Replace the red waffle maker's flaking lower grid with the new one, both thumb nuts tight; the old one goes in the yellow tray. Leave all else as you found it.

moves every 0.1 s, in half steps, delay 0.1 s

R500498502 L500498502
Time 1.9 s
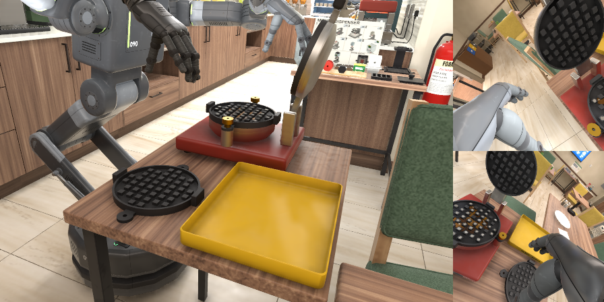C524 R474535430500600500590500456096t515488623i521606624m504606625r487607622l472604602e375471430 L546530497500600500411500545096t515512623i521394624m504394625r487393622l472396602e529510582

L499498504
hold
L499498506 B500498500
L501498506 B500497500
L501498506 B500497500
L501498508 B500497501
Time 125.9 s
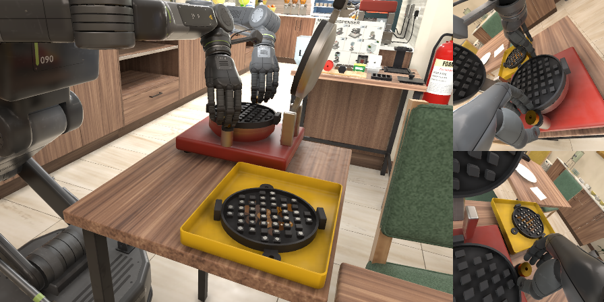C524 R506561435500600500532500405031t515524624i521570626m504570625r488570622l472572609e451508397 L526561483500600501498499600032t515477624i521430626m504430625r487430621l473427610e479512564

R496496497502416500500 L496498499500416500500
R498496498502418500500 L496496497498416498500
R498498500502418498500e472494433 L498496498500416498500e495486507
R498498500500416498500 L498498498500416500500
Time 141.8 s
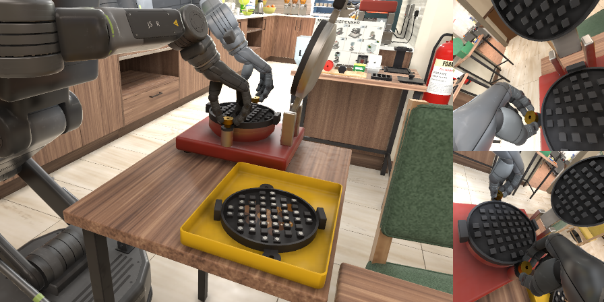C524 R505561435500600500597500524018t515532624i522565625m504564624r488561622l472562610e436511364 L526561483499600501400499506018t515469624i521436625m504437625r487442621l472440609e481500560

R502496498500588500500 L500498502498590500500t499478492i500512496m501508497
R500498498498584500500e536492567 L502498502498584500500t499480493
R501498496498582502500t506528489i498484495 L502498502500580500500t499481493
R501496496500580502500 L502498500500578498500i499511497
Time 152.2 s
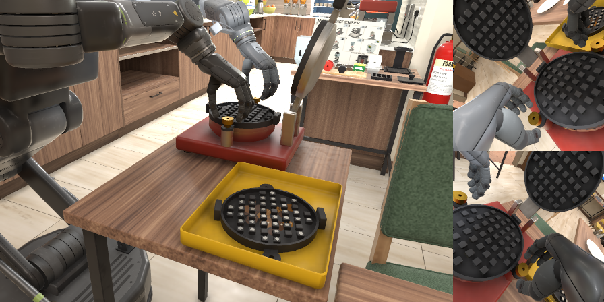C524 R506558435500600500599500490040t515520625i521574626m504575626r488574622l473577610e440510369 L526558484500600500423500563040t515481625i521425626m504426625r487425622l472423609e474503570

R492442497t500491500i500509500m500508500r500509500l500508500 L495442503t500510500i500490500m500490500r500490500l500491500
R481432493t500490500i499510500m500509500r500510500l500510499 L490432515
R459430489l500506499 L478430535l500495500
R438436482l500503500e474460472 L467436553
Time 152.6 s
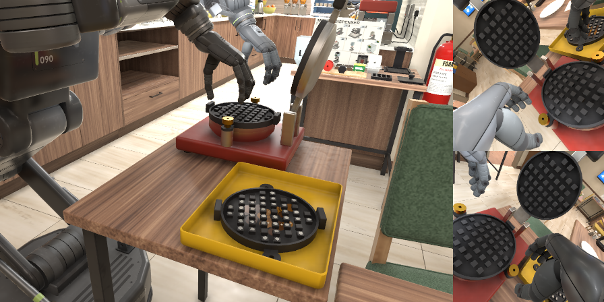C524 R503546434500600500599500490057t515511625i521583626m504583626r488584622l473585609e439505368 L525546486500600500423500563058t515489625i521416626m504417625r487416622l472414609e472500571

R423448477 L461446567
R421458477 L461458569
R434470481 L467470555
R456480487 L476480537
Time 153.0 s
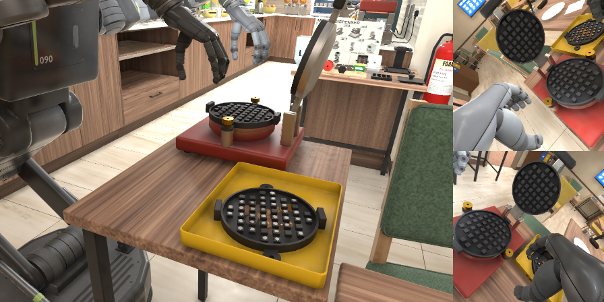C524 R488535430501600500599499490060t515509625i521584626m504584626r488585622l473587610e432498360 L517536500500600500423500563060t515490625i521416626m504416625r487415622l472413609e462504581

R479492493 L489490516
L497496504
R498498498
hold
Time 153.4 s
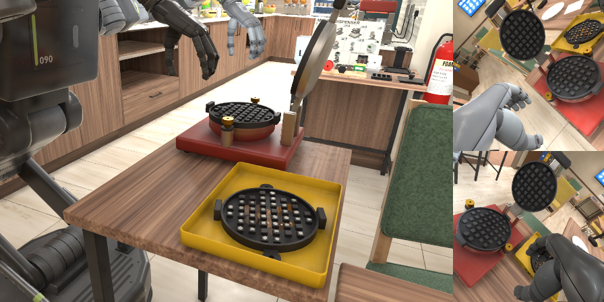C524 R484534429500600500599500489060t515509625i521584626m504584626r488585622l473587610e430497358 L516534503500600500423500563060t515490625i521416626m504416625r487415622l472413609e458506584

hold
R496498499
hold
hold
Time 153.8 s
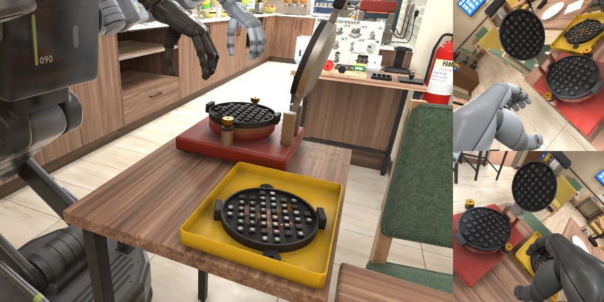C524 R484534429500600500599500490060t515509625i521584626m504584626r488585622l473587610e430497358 L515534503500600500423500563060t515490625i521416626m504416625r487415622l472413609e458506584

hold
hold
hold
hold
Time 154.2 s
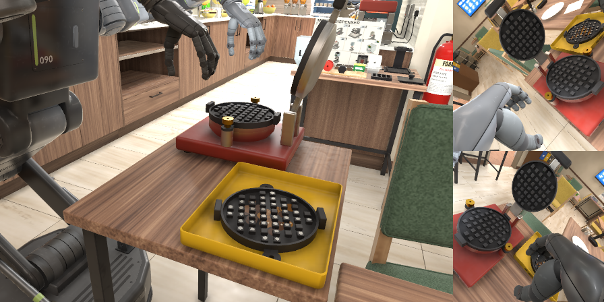C524 R484534429500600500599500490060t515509625i521584626m504584626r488585622l473587610e430497358 L516534503500600500423500563060t515490625i521416626m504416625r487415622l472413609e458506583

hold
hold
hold
hold
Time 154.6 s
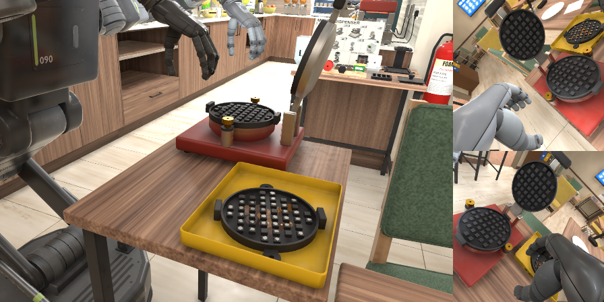C524 R484534429500600500599500490060t515509625i521584626m504584626r488585622l473587610e430497358 L516534503500600500423500563060t515490625i521416626m504416625r487415622l472413609e458506583

done
